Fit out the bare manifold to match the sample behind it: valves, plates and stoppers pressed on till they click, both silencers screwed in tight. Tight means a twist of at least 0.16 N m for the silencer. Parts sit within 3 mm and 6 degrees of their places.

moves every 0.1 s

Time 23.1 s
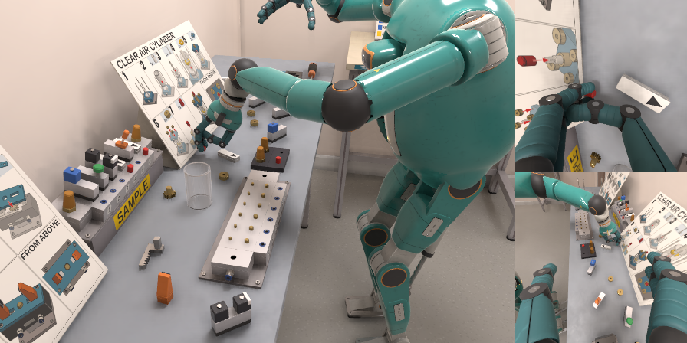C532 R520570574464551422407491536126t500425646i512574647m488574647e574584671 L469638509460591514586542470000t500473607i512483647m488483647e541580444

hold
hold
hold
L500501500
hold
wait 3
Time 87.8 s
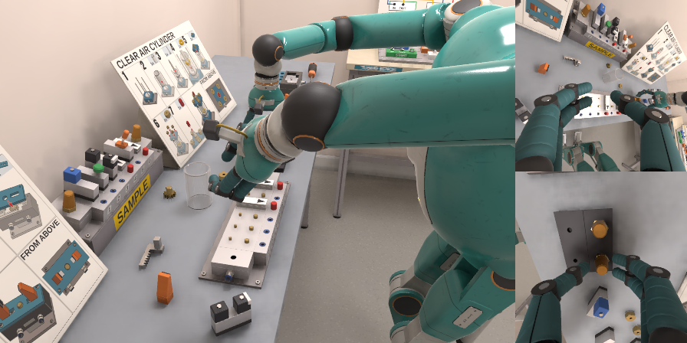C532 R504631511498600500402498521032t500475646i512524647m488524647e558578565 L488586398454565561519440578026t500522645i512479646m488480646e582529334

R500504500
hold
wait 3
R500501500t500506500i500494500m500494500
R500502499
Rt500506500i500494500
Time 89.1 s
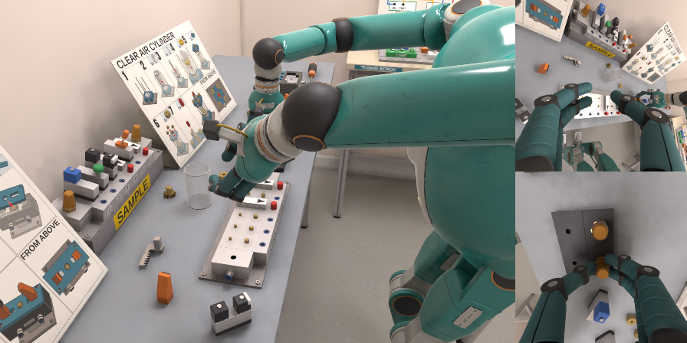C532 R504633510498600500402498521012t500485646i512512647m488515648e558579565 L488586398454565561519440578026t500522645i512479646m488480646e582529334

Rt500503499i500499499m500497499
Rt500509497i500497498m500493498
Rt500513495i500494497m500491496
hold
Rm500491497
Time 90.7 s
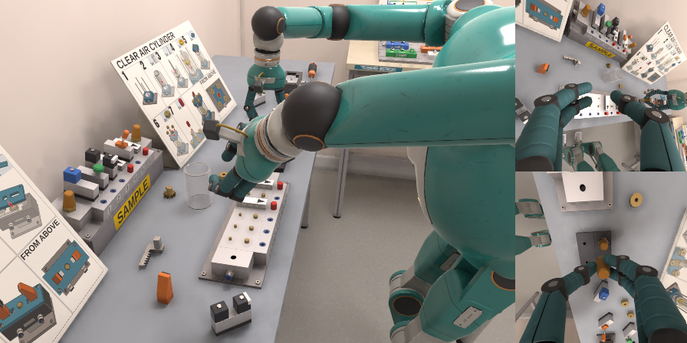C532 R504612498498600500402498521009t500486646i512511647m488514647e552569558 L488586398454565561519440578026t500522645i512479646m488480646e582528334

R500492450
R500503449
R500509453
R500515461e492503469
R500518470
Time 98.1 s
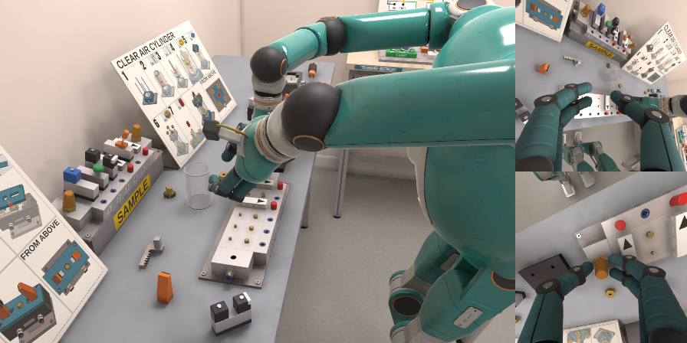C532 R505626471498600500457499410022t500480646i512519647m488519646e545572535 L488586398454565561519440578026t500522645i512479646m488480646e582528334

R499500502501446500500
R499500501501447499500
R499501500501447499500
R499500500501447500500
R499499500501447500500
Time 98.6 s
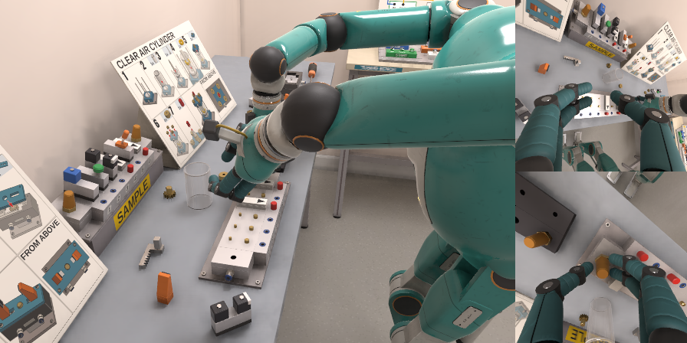C532 R504626471498600500552501415022t500480646i512519647m488519646e545570536 L488586398454565561519440578026t500522645i512479646m488480646e582529334

R499499500502447500500e499493499
R499500500502447500500
R499500499501447499500
R499500499501446499500
R499500499501446500500
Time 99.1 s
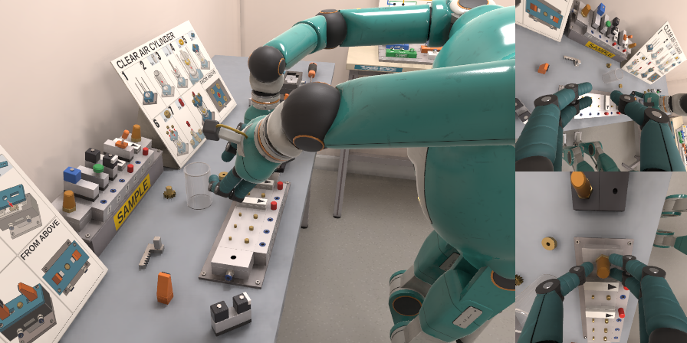C532 R503626471498600500600502497022t500480646i512519647m488519646e544568535 L488586398454565561519440578026t500522645i512479646m488480646e582529334

R500500499501447500500
R500500499501448499500e499495499
R500500499501455499500
R500500499501465500500
R500500500501480500500
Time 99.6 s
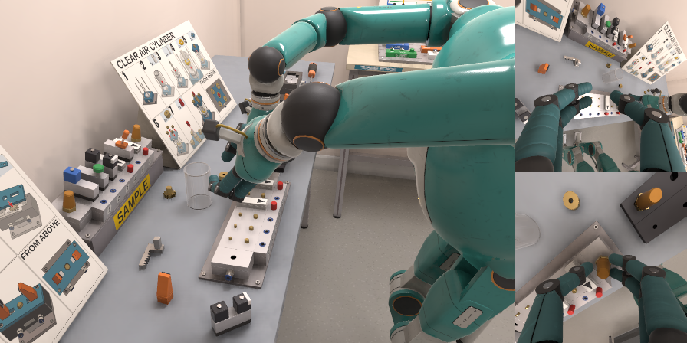C532 R503626471498600500572501570022t500480646i512519647m488519646e544566535 L488586398454565561519440578026t500522645i512479646m488480646e582528334

R500500500500493500500
hold
hold
Rt500505500i500495500m500497501
R501500500t500506500i500494500m500496501
Rt500506500i500494500m500495500
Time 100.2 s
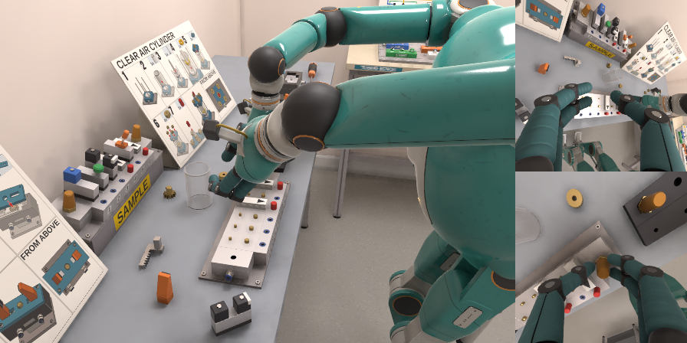C532 R504626471498600500570501571016t500484646i512516647m488517647e544566535 L488586398454565561519440578026t500522645i512479646m488480646e582528334

R501500500t500506500i500494500m500494500
R501500500500501500500t500501499i500499499m500494499
R500500500500503500500t500510496i500492497m500493497
R500501500500509500500t500519490i500486493m500486493
R500500500500515500500t500523488i500483492m500484492
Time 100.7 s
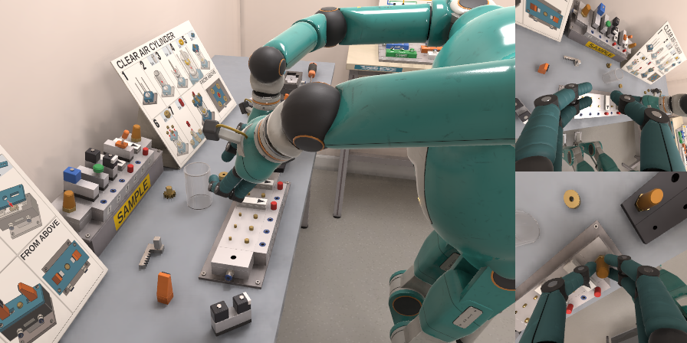C532 R504626471498600500574501567009t500486646i512512646m488513646e544566535 L488586398454565561519440578026t500522645i512479646m488480646e582529334

R500500500499525500500t500518491i500487495m500487495
R500500500499536501500m500488495
R500500500499544501500e500499500
R500500500499549500500
R500500500499551500500
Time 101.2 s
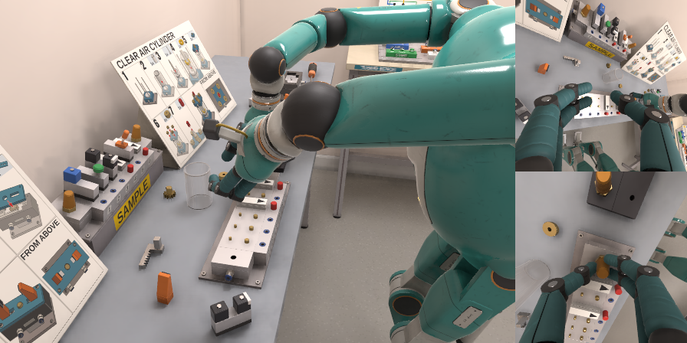C532 R504626471498600500600502504009t500487645i512512646m488513646e544567535 L488586398454565561519440578026t500522645i512479646m488480646e582528334

R500500500499551501500
R500500500499551501500t500520490i500485494m500486494
R500500500499552501500t500522488i500483492m500484493
R500500500498552501500t500524487i500482492m500482492e500501501
R500500499498551501500
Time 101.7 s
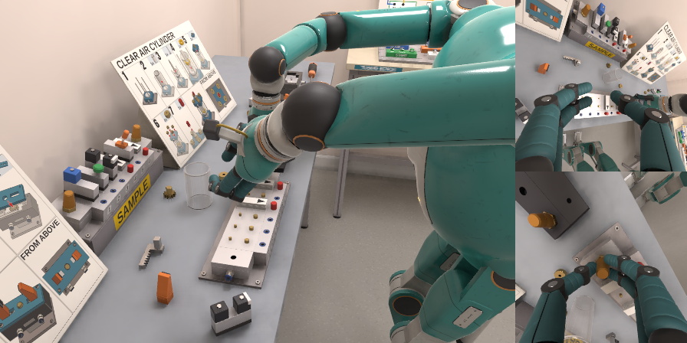C532 R504626471498600500561501421008t500487645i512512646m488513646e544569535 L488586398454565561519440578026t500522645i512479646m488480646e582529334

R500500499499551501500
R500500499499552501500
R500500499499552501500
R499500499499551501500e500501500
R499500499499551501500
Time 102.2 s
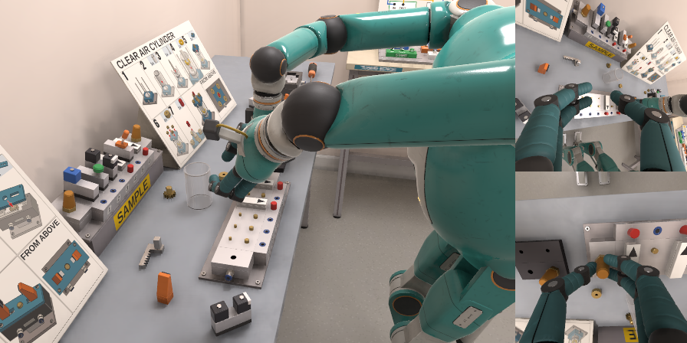C532 R505626471498600500470500404008t500487645i512512646m488513646e545571536 L488586398454565561519440578026t500522645i512479646m488480646e582529334

R499500499499552501500
R499500499499552501500
R499500499499551501500
R499500499499551501500
R499500499499552501500e500502499
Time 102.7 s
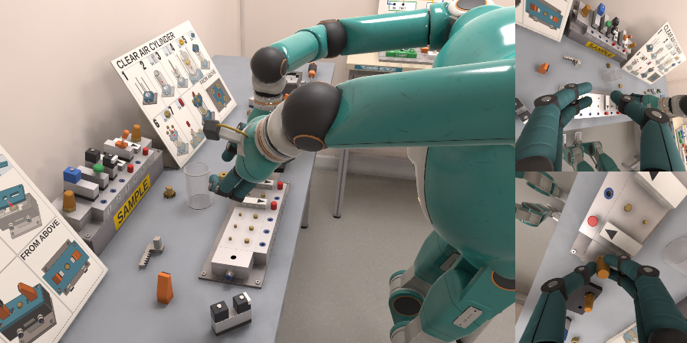C532 R505626471498600500405498469008t500487645i512512646m488513646e545574535 L488586398454565561519440578026t500522645i512479646m488480646e582528334

R499500499499552501500
R498500499499552501500
R498500500499551501500
R498500500499551501500
R498500500499552501500e501504498
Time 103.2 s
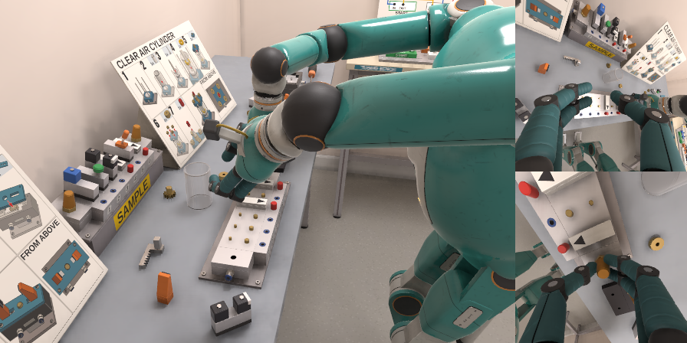C532 R505626471498600500420498560008t500487645i512512646m488513646e545577534 L488586398454565561519440578026t500522645i512479646m488480646e582528334

R499500500499552501500
R499500500499552501500
R499500500499550500500
R499500500499544500500
R499500500499535501500e500503499
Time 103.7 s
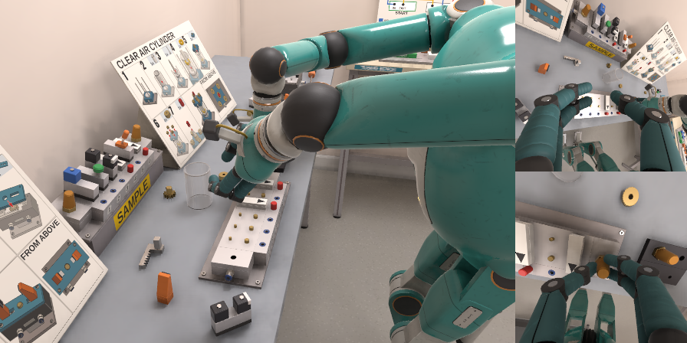C532 R504626470498600500499500600008t500487645i512512646m488513646e546580533 L488586398454565561519440578026t500522645i512479646m488480646e582529334

R500500500500520501500
R500500500500507500500
hold
hold
R500500500500499500500t500513494i500491496m500491496
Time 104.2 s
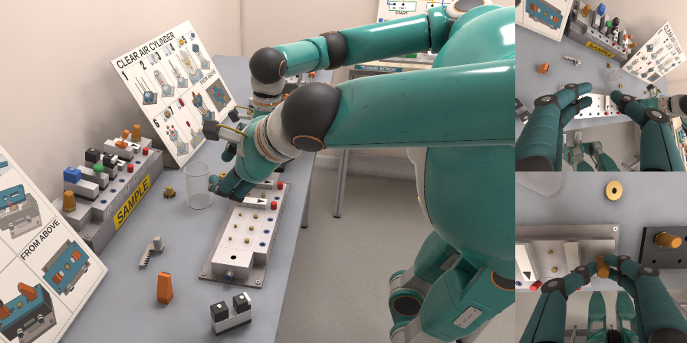C532 R504626471498600501517500598008t500487645i512512646m488513646e546580532 L488586398454565561519440578026t500522645i512479646m488480646e582529334

R500500500500496500500t500501500i500499500m500499500
R500500500500484500500t500498500i500501500m500501500
R501500500500471500500t500497500i500502500m500502500
R501500500501460500500t500497500i500503500m500503500
R501500500501452499500t500497500i500504500m500504500
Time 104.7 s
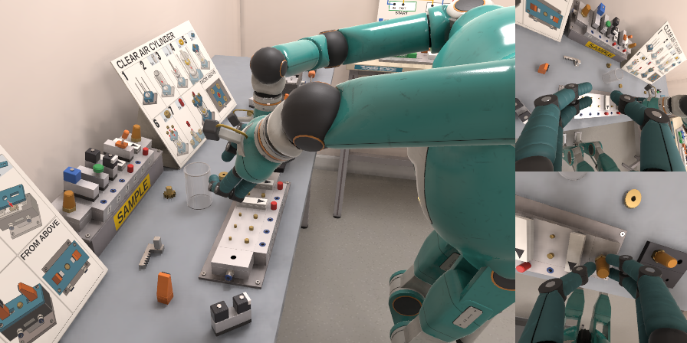C532 R504626471498600501478499598015t500484645i512515647m488516646e546579533 L488586398454565561519440578026t500522645i512479646m488480646e582529334

R500500500501447499500
R500500501501447500500t500498500e498491504
R501500501501447500500i500502500
R500500501501447499500t500499500
R500500501501446499500t500499500
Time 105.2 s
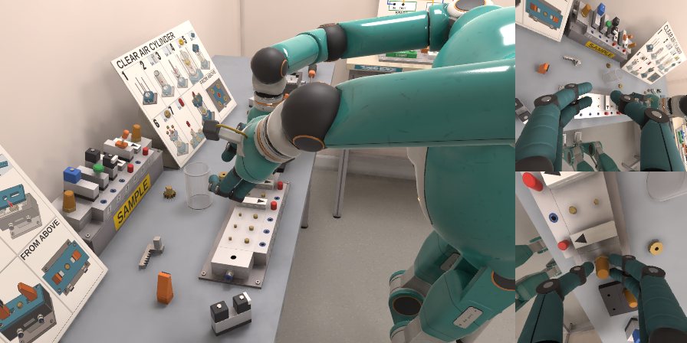C532 R505626471498600500407498536021t500481645i512519647m488519647e545575535 L488586398454565561519440578026t500522645i512479646m488480646e582528334

R500500501501446500500
R500500501501447500500
R500500501502447499500e499491501
R499500501502447499500
R499499501501447499500
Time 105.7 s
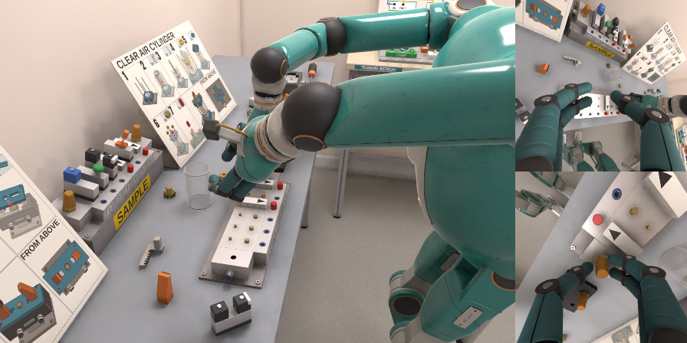C532 R504626471498600501419498441022t500480645i512519647m488519647e545572535 L488586398454565561519440578026t500522645i512479646m488480646e582528334

R499500501501447499500
R499500500501447500500
R499500500501447500500
R500500500501446499500
R499500500501446499500e499493499
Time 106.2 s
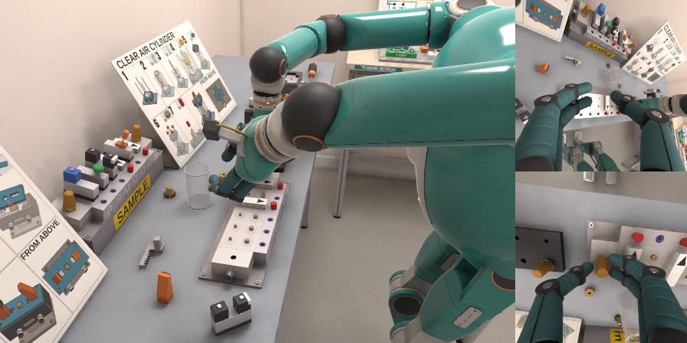C532 R504626471498600500505500400022t500480645i512519647m488519647e544571536 L488586398454565561519440578026t500522645i512479646m488480646e582528334

R499500499501447500500
R499500499501447500500
R500501499501447499500
R500500500501447500500
R500499500501447500500
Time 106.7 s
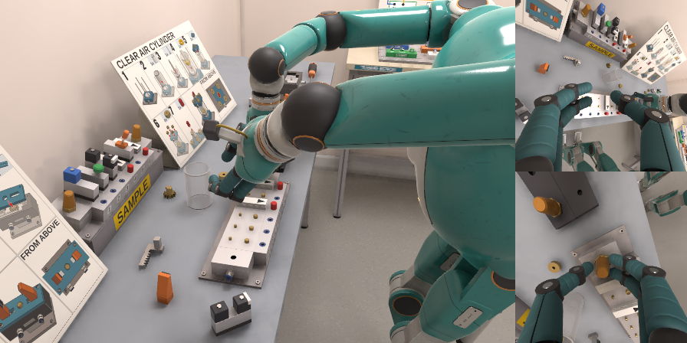C532 R504627471498600500586502450022t500480645i512519647m488519647e544569535 L488586398454565561519440578026t500522645i512479646m488480646e582528334

R500499499502446500500e499494498
R500500499502446500500
R500500499501447499500
R500501500501448499500
R500500500501455500500
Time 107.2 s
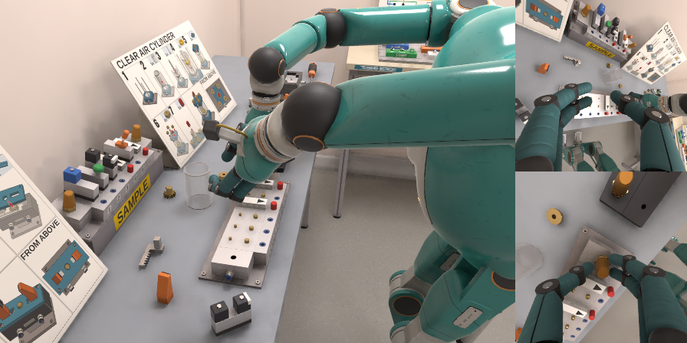C532 R504626471498600500589502545022t500480645i512519647m488519647e544567535 L488586398454565561519440578026t500522645i512479646m488480646e582528334

R501500500501465500500
R501500499500480500500
R500500499500493500500
hold
hold
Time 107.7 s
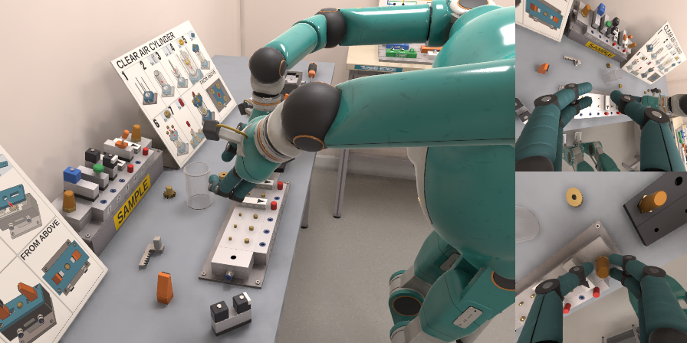C532 R504626471498600500570501572022t500480645i512519647m488519647e544567535 L488586398454565561519440578026t500522645i512479646m488480646e582528334

Rt500504500i500495500m500496500
Rt500505500m500495500
Rt500505500i500495500m500495500
Rt500505500i500494500m500495500
R500500500500501500500t500501500i500494500m500499500
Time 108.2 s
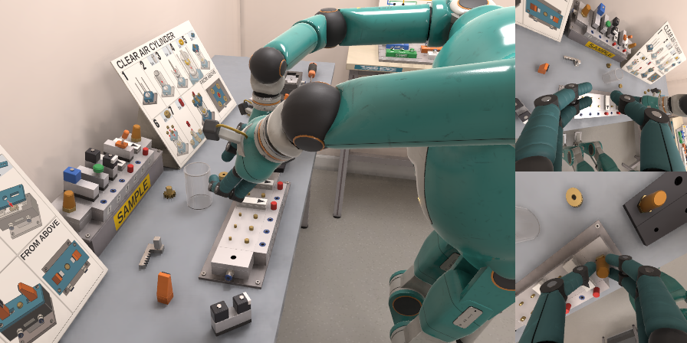C532 R504626471498600500570501571012t500485646i512514647m488515647e544567535 L488586398454565561519440578026t500522645i512479646m488480646e582528334

R500500500500503500500t500505498i500496498m500496498
R500500500500508500500t500515493i500490495m500489495e500497499
R499500500500515500500t500519491i500487493m500486494
R499500500499526500500
R500500500499536500500i500487494
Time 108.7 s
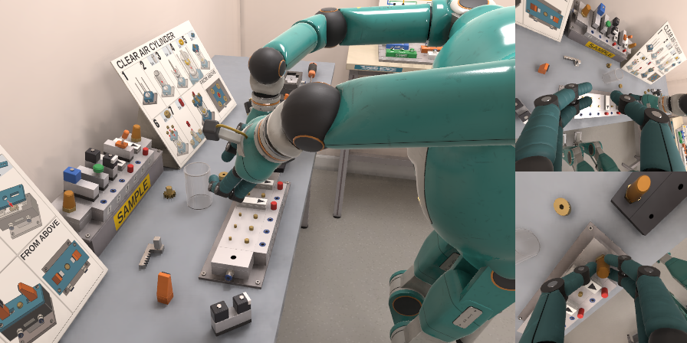C532 R504627471498600500588502547009t500487645i512512646m488513646e544567535 L488586398454565561519440578026t500522645i512479646m488480646e582529334

R500500500499544501500
R500500500499549501500e500500501
R500500500499551501500t500518491i500486494m500486495
R500500500499551500500t500517492i500487495m500487495
R500500500498551500500t500518491i500486494
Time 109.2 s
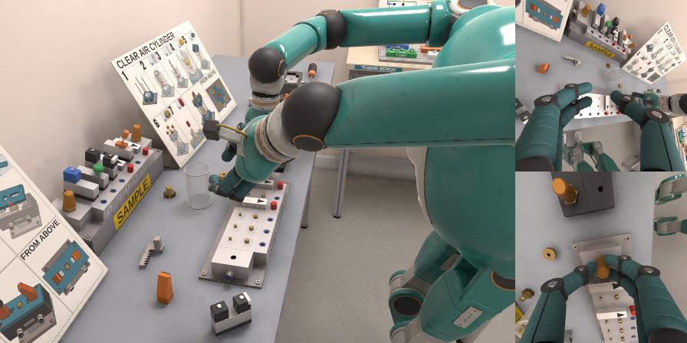C532 R504627471498600500591502459009t500487645i512512646m488513646e544568535 L488586398454565561519440578026t500522645i512479646m488480646e582529334

R500500500499551501500t500520490i500484493m500485494
R500500499499552501500t500523488i500482492m500483493e500501500
R500500499499552501500t500524487i500481491m500482492
R500500499499551501500
R500500499499551501500
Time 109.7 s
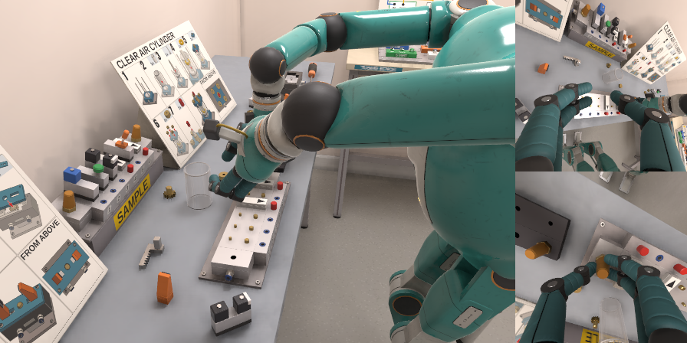C532 R504627472498600501519501402008t500487645i512512646m488512646e544570535 L488586398454565561519440578026t500522645i512479646m488480646e582529334

R500500499499552501500
R500500498499552501500e500502500
R500500498499551501500
R499500498498551501500
R499500498498551501500
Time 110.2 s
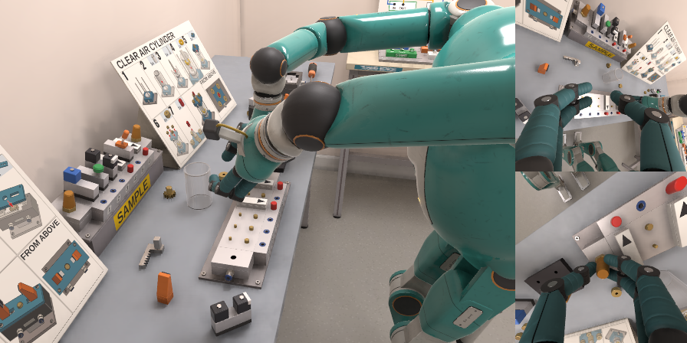C532 R505627471498600500430499428008t500487645i512512646m488512646e545572535 L488586398454565561519440578026t500522645i512479646m488480646e582528334

R499500498499552501500e501503499
R499500498499552501500
R499500498499551501500
R499500498499551501500
R498500498499552501500
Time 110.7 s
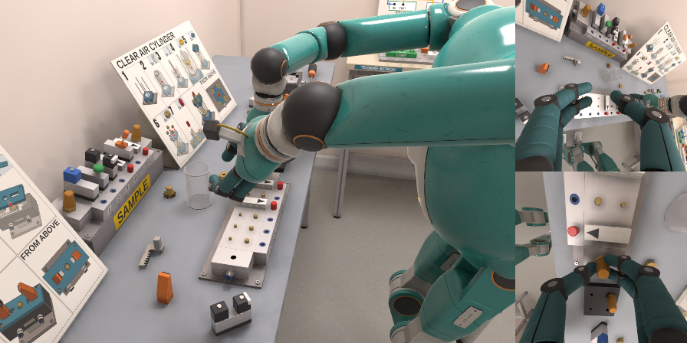C532 R505627471498600501401498516008t500487645i512512646m488512646e545575535 L488586398454565561519440578026t500522645i512479646m488480646e582528334

R498500498499552501500e500503498
R498500499498551501500
R498500499498551501500
R498500499499552501500
R498500499499552501500
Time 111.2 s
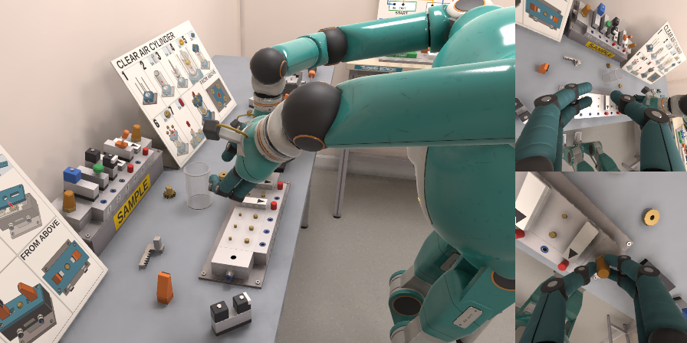C532 R504627470498600500456499590008t500487645i512512646m488512646e545578534 L488586398454565561519440578026t500522645i512479646m488480646e582528334

R498500499499550501500e501504498
R498500499499544501500
R499500499499535501500
R499500500499520501500
R499500500500507500500
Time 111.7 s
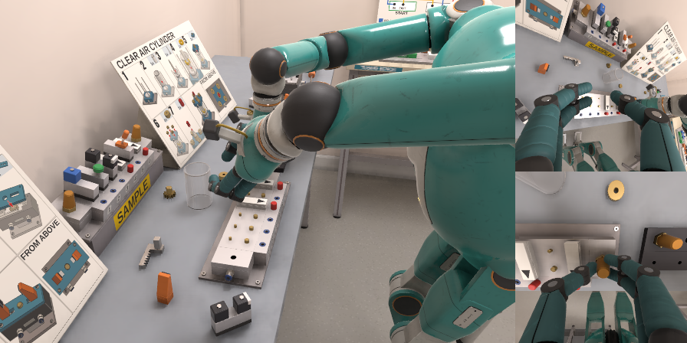C532 R504627470498600500516500599008t500487645i512512646m488512646e546580533 L488586398454565561519440578026t500522645i512479646m488480646e582528334

hold
hold
R500500500499499501500t500518491i500486494m500486494
R500500500500496501500t500506497i500495498m500495498
R500500500500485500500t500499500i500501500m500501500
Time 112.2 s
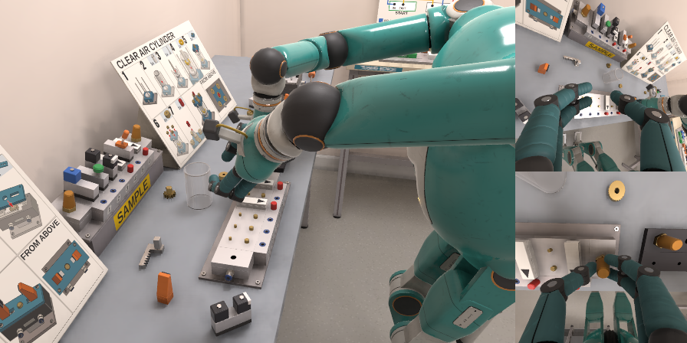C532 R504627470498600501511500599010t500486645i512513646m488513646e546580533 L488586398454565561519440578026t500522645i512479646m488480646e582528334

R500500500501471500500t500498500i500502500m500502500
R500500500501459500500t500497500i500503500m500503500
R500500500501451499500t500497500i500503500m500504500
R500500500501448499500t500497500e499491503
R500500500501447499500
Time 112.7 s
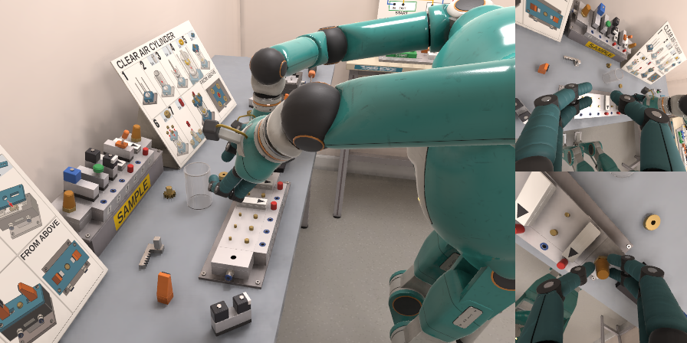C532 R504627470498600500434498575018t500482645i512517647m488517646e545577534 L488586398454565561519440578026t500522645i512479646m488480646e582528334

R501500501501447499500i500501500
R501501502501447499500t500499500i500501500m500501500
R500500501501447500500i500501500
R500500500501447500500t500499500i500501500e499492502
R500500500501446499500
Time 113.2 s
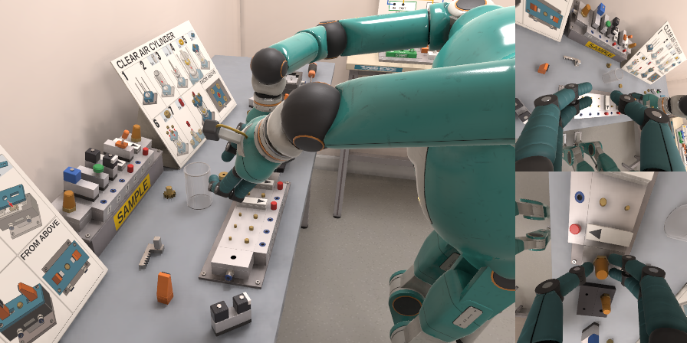C532 R504627471498600500401498486021t500481645i512518647m488518646e545574535 L488586398454565561519440578026t500522645i512479646m488480646e582529334

R500500501501446499500
R499500501501447500500
R499500501501447500500
R499499501501447499500
R499500501502447499500e499493500
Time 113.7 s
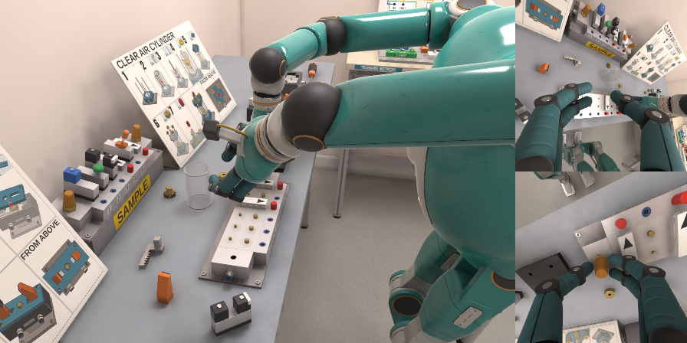C532 R504627471498600500458499409021t500480645i512519647m488519646e545572535 L488586398454565561519440578026t500522645i512479646m488480646e582529334

R499500500502447500500
R500500500501447500500
R500500500501447499500
R499500500501447499500
R499500499501447499500
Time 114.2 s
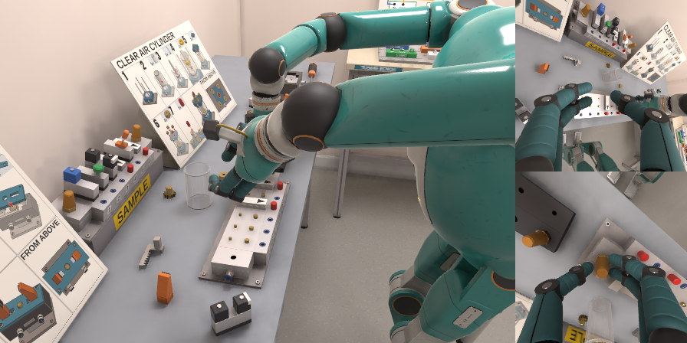C532 R504627471498600500552501415021t500480645i512519647m488519646e544570535 L488586398454565561519440578026t500522645i512479646m488480646e582528334

R500500499501447500500e499494499
R500500499501446500500
R500499499501446500500
R500500499502447499500
R500500499502447500500
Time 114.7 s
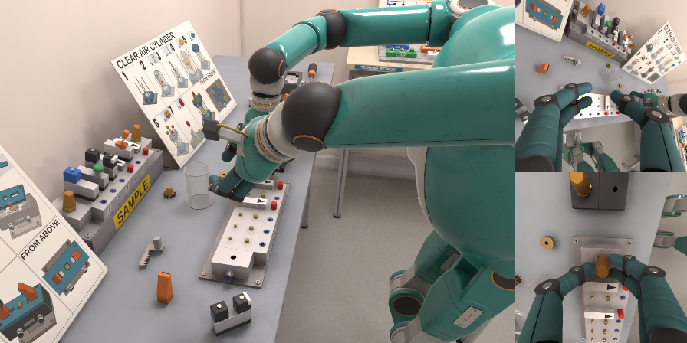C532 R504627471498600501600502498021t500480645i512519647m488519646e544568535 L488586398454565561519440578026t500522645i512479646m488480646e582529334

R500500500501447500500
R500500500501448499500e500495501
R500500500501455499500
R500500499501465500500
R500500500500480500500
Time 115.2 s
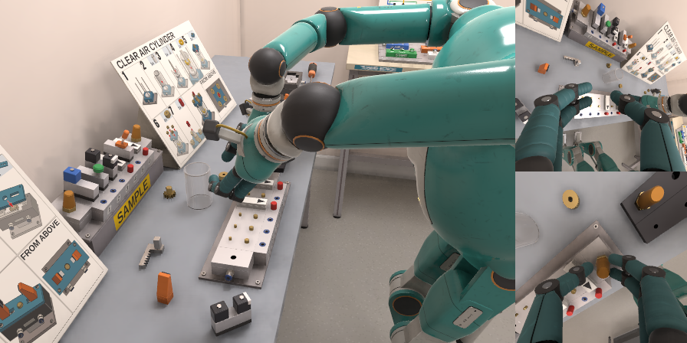C532 R504627470498600501571501570021t500480645i512519647m488519646e544566535 L488586398454565561519440578026t500522645i512479646m488480646e582528334

R500500500500493500500
hold
hold
Rt500503500i500496500m500497500
R501500501t500504500i500495500m500496500
Rt500504500i500495500m500496500
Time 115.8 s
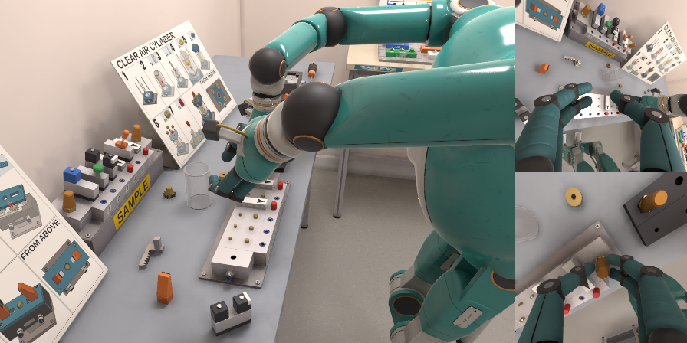C532 R504627471498600500570501572015t500483645i512515647m488516646e544566535 L488586398454565561519440578026t500522645i512479646m488480646e582528334

Rt500504500i500495500m500496500
R500500500500501500500t500499500i500495500m500496500
R500500500500503500500t500499500i500499500m500495500
R500500500500508500500t500509497i500493497m500494498
R500500500499515500500t500519492i500486493m500487494
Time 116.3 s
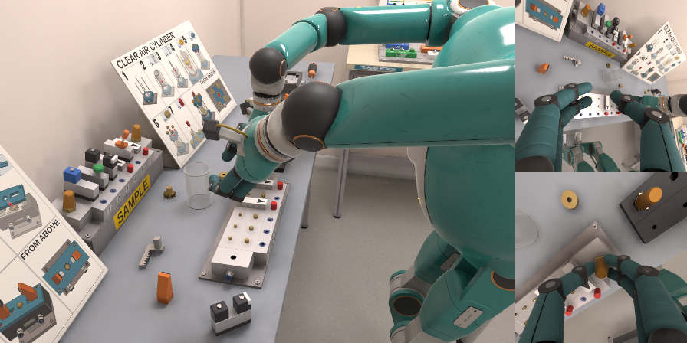C532 R504627471498600501576501565010t500485645i512511646m488513647e544566535 L488586398454565561519440578026t500522645i512479646m488480646e582528334

R499500499499526500500t500522489i500484492m500484492
R500500500499536500500t500517492i500488495m500487494
R500500500499544501500t500516493e500499500
R500500500499549501500t500517492i500488495m500486494
R500500500499551500500
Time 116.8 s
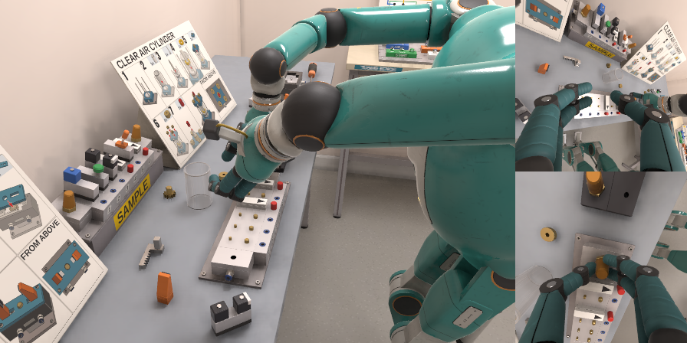C532 R504627471498600501600502495009t500486645i512511646m488513646e544567535 L488586398454565561519440578026t500522645i512479646m488480646e582528334

R500500500499551500500t500518491i500487494m500485493
R500500500499551501500t500519491
R500500500499552501500t500521489i500485493m500483492e500501501
R499500500499552501500t500523488i500483492m500482491
R499500500499551501500
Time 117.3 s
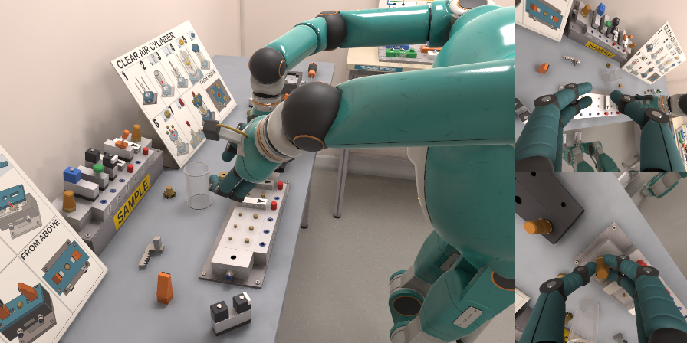C532 R504627471499600501554501416008t500486645i512511646m488512646e544569535 L488586398454565561519440578026t500522645i512479646m488480646e582528334

R499500500499551501500
R499500500499552501500
R499500500499552501500e501502501
R499500500499551502500
R499500500499551502500
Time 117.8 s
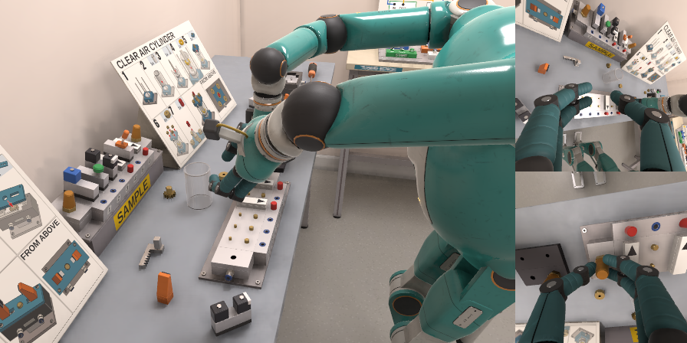C532 R505627471498600500462499407008t500486645i512510646m488512646e545571536 L489586398454565561519440578026t500522645i512479646m488480646e582528334

R499500500499552501500
R499500500499552501500e500503499
R499500500499552501500
R499500500499552501500
R499500500499551500500
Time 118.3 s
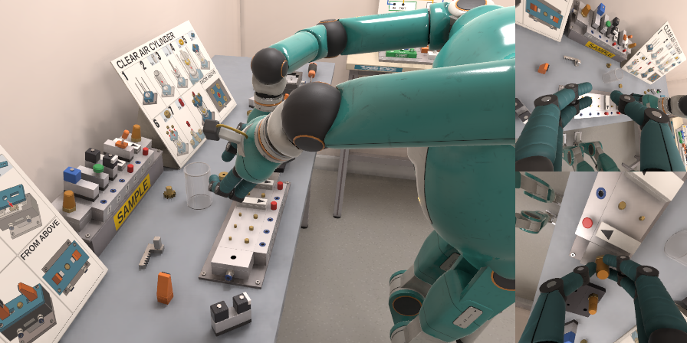C532 R505627471498600500402498478008t500486644i512510646m488512646e545573535 L488586398454565561519440578026t500522645i512479646m488480646e582529334

R499500500499551500500e500503498
R500500500499552501500
R500500500500552501500
R500500500499551500500
R499500500499551500500
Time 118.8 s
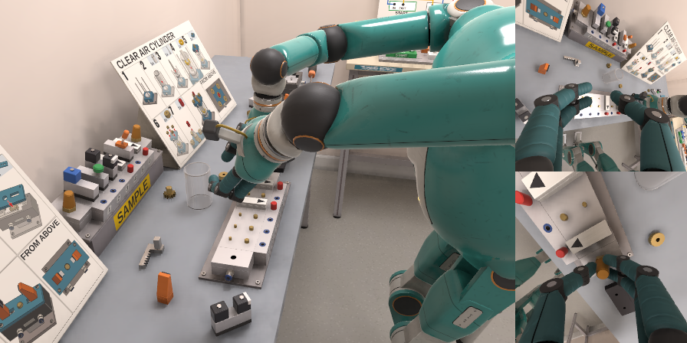C532 R504627471498600500426499567008t500487644i512510646m488513646e545577534 L488586398454565561519440578026t500522645i512479646m488480646e582528334

R500500500499552501500e500504498
R500500500499552501500
R500500500499550500500
R500500500499544500500
R500500500499535500500
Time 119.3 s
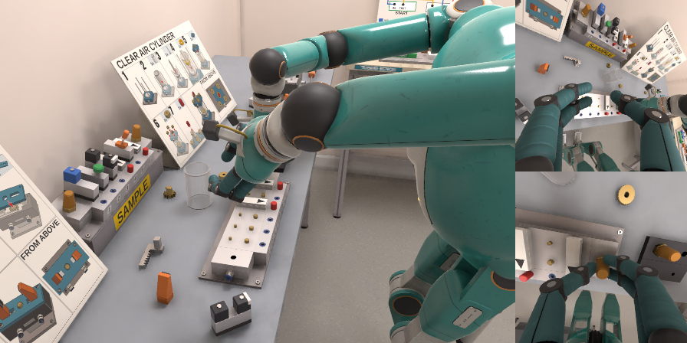C532 R504627471498600500505500600008t500487644i512510646m488513646e546580533 L488586398454565561519440578026t500522645i512479646m488480646e582528334

R500500499499520500500i500484493
R501500499500507500500
hold
hold
R501500500500498500500t500517492i500488495m500486494
